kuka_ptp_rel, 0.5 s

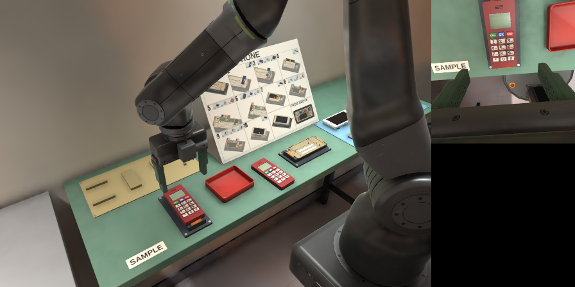R joints -46 31 101 0 48 44, 395 248 136, 0 0 -100, 3 -100 0, 90. Torso joints 462. Base. Camera -87 442 594, 70 -41 -58, -53 -85 -4

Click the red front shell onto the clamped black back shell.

END
